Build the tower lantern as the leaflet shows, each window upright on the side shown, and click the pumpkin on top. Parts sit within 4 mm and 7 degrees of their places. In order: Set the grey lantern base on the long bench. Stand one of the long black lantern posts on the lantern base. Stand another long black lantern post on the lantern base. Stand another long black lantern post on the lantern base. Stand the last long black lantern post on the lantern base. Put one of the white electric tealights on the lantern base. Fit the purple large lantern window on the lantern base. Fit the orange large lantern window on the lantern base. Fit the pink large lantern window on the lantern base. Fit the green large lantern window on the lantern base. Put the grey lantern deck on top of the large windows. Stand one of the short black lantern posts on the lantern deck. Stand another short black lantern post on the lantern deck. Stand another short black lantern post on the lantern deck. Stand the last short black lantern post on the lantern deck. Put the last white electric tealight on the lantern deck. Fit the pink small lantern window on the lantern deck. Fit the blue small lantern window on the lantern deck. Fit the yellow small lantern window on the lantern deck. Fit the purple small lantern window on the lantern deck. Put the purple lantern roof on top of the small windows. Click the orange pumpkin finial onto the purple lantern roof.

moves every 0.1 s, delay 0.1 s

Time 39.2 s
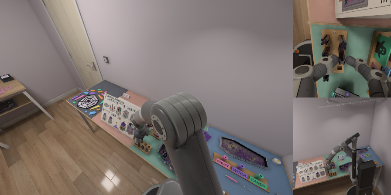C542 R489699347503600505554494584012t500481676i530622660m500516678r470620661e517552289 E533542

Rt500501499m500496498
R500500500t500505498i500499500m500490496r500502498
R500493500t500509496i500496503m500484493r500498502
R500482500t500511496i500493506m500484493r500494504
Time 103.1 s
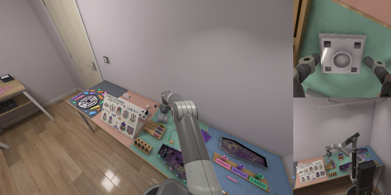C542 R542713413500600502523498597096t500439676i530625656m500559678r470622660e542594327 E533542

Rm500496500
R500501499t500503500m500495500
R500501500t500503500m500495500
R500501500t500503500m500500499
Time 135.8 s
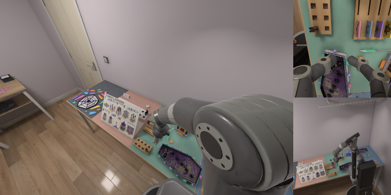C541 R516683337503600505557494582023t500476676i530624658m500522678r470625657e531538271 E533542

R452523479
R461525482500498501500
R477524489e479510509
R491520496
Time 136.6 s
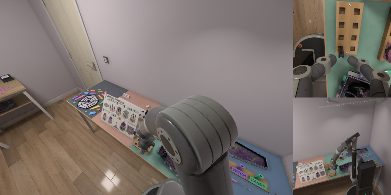C541 R499696329502600505554495584023t500476676i530623658m500522678r470625657e519544277 E533542

R500508500500499500500
R500517500t500504500m500495500
R500519499t500505500
R500515500m500495500
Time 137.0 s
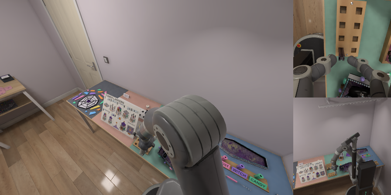C542 R499702329503600505554495584018t500478676i530623658m500519678r470625657e517547280 E533542

R500508500500500500500t500505500m500494500
R500503500t500505500m500495500
Rt500505500m500494500
R501501499t500502499i500501499m500496498
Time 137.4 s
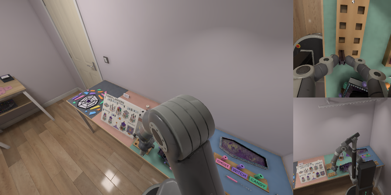C542 R499704329503600505554495584010t500482676i530623658m500516679r470625657e516548282 E533542

Rt500505498i500498502m500489495r500497503
R500498500t500509496i500494505m500483492r500493506
R500487500t500510495i500491507m500483492r500493506
R503474501t500511495i500491507m500482492r500492506
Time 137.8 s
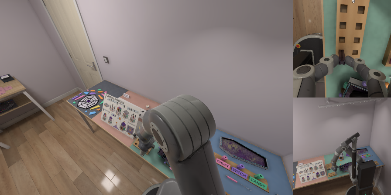C542 R499702329503600505554495584008t500482675i530618663m500514678r470620662e517547280 E533542

R514464507500501500500i500492506m500483493r500492506
R527459514i500492505r500492506
R540461521499502500500i500492505r500492505
R549466525499503499500i500493504r500492505
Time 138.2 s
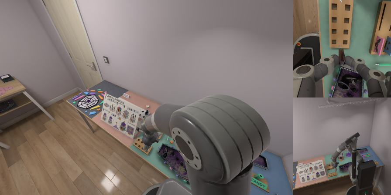C541 R510685335502600505555495583008t500483675i530608670m500514678r470611668e528539272 E533542

R552472528500503499500i500492504r500492505
R553476529500503500500i500493504r500492505
R555479529500503500500i500494503
R556480529500503499500i500494503r500496502
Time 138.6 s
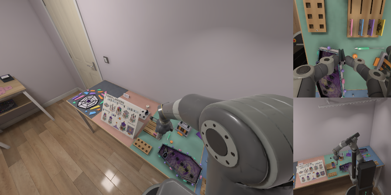C542 R534674347502600505559495581008t500483675i530600674m500514678r470601674e538538272 E533542

R556482529500503499500
R555483529500503499500
R556485529500503499500i500498501r500499500
R557487529500503500500
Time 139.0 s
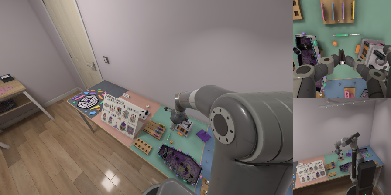C542 R559666360503600504562495578008t500483675i530596676m500514678r470599675e544540278 E533542

R557489530500503500500r500498501
R557493530500503500500r500497501
R558500530501503499500e516519530
R555508529501503499500
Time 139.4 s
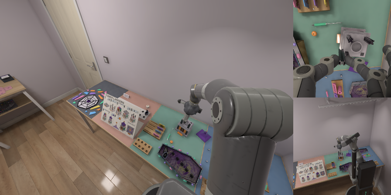C542 R585663374503600503566495575008t500483675i530595676m500514678r470596676e552547290 E533542

R544520524501503499500
R532530517
R517530509
R505523503
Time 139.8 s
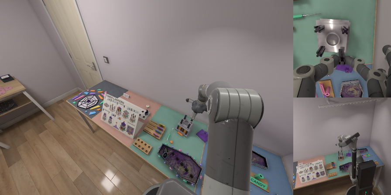C542 R599674381503600503568495573008t500483675i530595676m500514678r470595676e559557302 E533542

R499512500
R498504499
hold
hold
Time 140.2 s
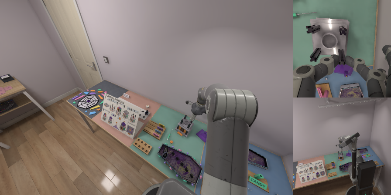C542 R600677382504600504568494573008t500483675i530595676m500514678r470595676e559558303 E533542

R500500500
hold
R501501499
R502502498
R502503497500499499500
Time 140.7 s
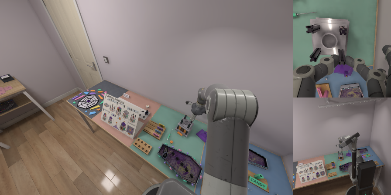C542 R600678381504600504568494573008t500483675i530595676m500514678r470595676e559558303 E533542

R501503498
R500502500
R500502500
R500502500
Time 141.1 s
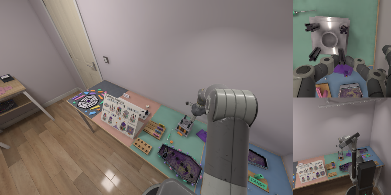C542 R600679381505600504567494574008t500483675i530595676m500514678r470595676e559558303 E533542

R500504500
R500505500
R500505500
R500505500
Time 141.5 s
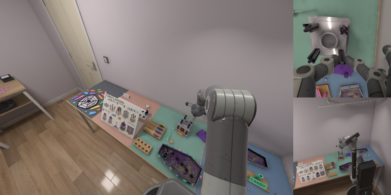C542 R600681381505600504567494574008t500483675i530595676m500514678r470595676e559559304 E533542

hold
R500501500
hold
hold
Rt500506498m500489496r500499500
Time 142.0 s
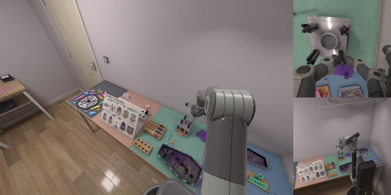C541 R600682381505600504567494574009t500482675i530595676m500515678r470594676e560559304 E533542

R500501500t500501500m500498500r500499500
Rt500499500m500501500r500501500
R500500499t500497500m500502500r500501500
R500499500t500496500m500503500
Rt500494500i500505497m500506500r500505498
R500499500i500517491m500506500r500516491
R501497499i500517491r500520488
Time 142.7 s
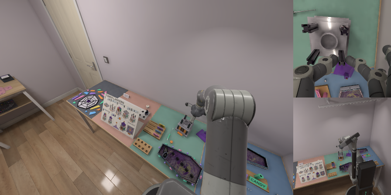C542 R600682381505600504567494574018t500478675i530597675m500519678r470598675e559559304 E533542

R501488500i500516490r500520487
R501480498t500496501i500510492m500504500r500515489
R505478491t500488501i500508494m500512500r500509492
R511480481t500488501i500510492m500512500r500504496
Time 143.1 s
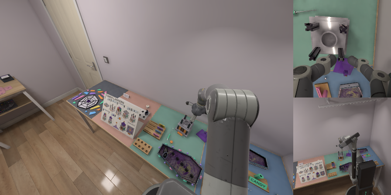C542 R601676380505600504567493574026t500474676i530616664m500524678r470621660e559555300 E533542

R521485466t500490500r500504496
R528490452500500501500i500504496r500503497
R532494446r500503497
R533496445i500501499r500503497
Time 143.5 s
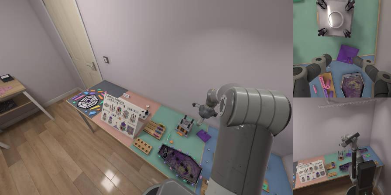C542 R611670363504600505567493574048t500464676i530623658m500535678r470620661e563547288 E533542

R533498445499499500500i500504496r500503497
R533500446r500506494
R532501446i500504496
R532501446i500504496
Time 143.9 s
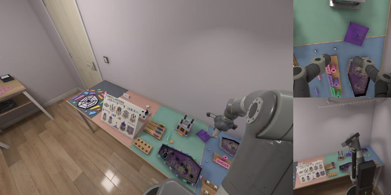C541 R626669339504600505566493574049t500463676i530622659m500535678r470618663e568541277 E533542

R532502445499500501500
R533502445
R533503446
R532503446e511499489
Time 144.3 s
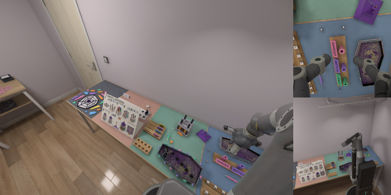C542 R640670315503600505566494575049t500463676i530622660m500535678r470619662e574539268 E533542

R532503446499499500500
R532504446
R533503445
R533503445
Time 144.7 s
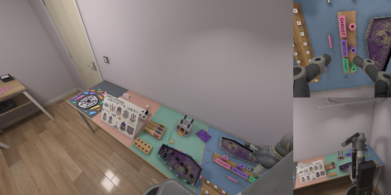C542 R654672290503600504566495575049t500463676i530622660m500535678r470619662e581540263 E533542

R532503446
R532503446
R532503445499499500500
R532503446
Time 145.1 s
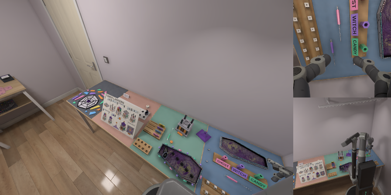C542 R669673266503600504565495575049t500463676i530622660m500535678r470619662e592543258 E533542

R530503450
R527503456
R519502468
R512501479
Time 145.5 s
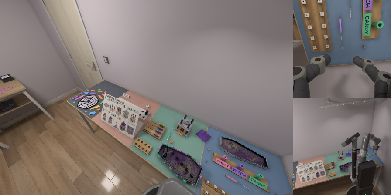C541 R682674245502600504565496576049t500463676i530622660m500535678r470619662e601548253 E533542

R506500491
hold
hold
hold
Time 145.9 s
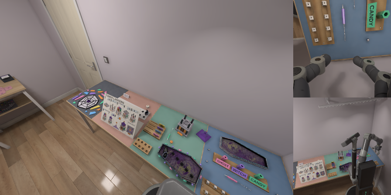C542 R684675241503600504565496576049t500463676i530622660m500535678r470619662e603548252 E533542

hold
hold
R500500500 B497500503
B490500513
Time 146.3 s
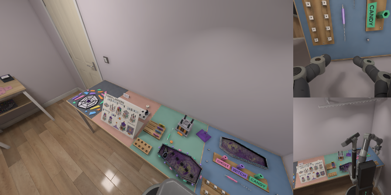C542 R684675241503600503565496576049t500463676i530622660m500535678r470619662e602548252 E533542

B480499528
B469499543
R498499501 B460498554
R499499500500499500500 B454497563
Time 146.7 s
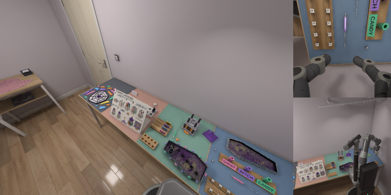C542 R684675241503600503565496576049t500463676i530622660m500535678r470619662e603548252 E533542

B449497569
B447496570
R500500499 B447496571
B450497567
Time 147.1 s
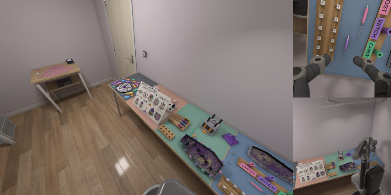C541 R684674242503600503564496576049t500463676i530622660m500535678r470619662e603548252 E533542

B454497559
B461498552
R500500500 B470498540
B480499527
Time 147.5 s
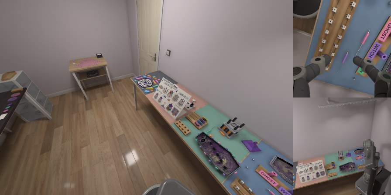C541 R684674242503600503564496576049t500463676i530622660m500535678r470619662e603548253 E533542

R501501500 B490499512
R501501498500501500500 B500499506
B509499512
B518500524
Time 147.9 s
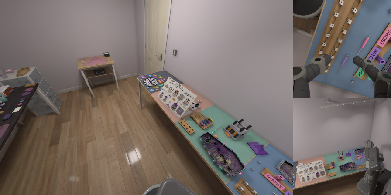C541 R684675241503600504565495576049t500463676i530622660m500535678r470619662e603548253 E533542

R500500503 B526500536
B533501545
R500500502 B539501554
B544502562
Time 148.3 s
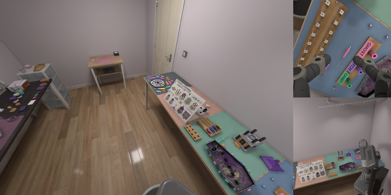C541 R684675242503600504565495576049t500463676i530622660m500535678r470619662e603548253 E533542

B549503569
R500500502500499500500 B554504574
B557504576
B558504578
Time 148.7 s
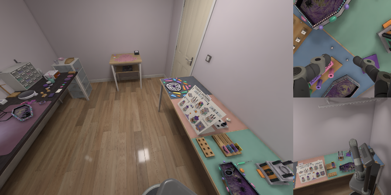C541 R684675242503600504564495576049t500463676i530622660m500535678r470619662e603548252 E533542

B558504579
B558505578
B556505575
B554504570
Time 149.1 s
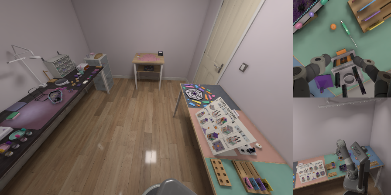C542 R684675242503600504564496576049t500463676i530622660m500535678r470619662e602548252 E533542

B550504564
B545503558
B539503549
R499499498 B532502540
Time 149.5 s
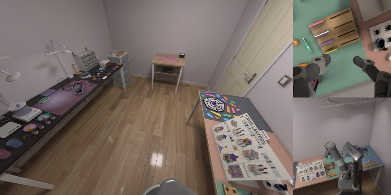C542 R684675241503600503564496576049t500463676i530622660m500535678r470619662e603548252 E533542

B524502531
B517501521
R500500498 B509501511
R500500498500501500500
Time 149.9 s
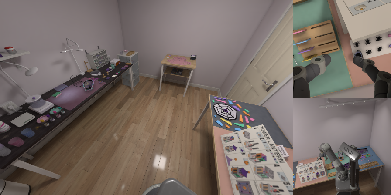C542 R684675241503600503564496576049t500463676i530622660m500535678r470619662e603548252 E533542

hold
hold
hold
hold
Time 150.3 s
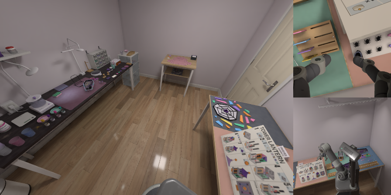C542 R684675241503600503565496576049t500463676i530622660m500535678r470619662e603548252 E533542

hold
hold
R511505502 B500500500
R525511504
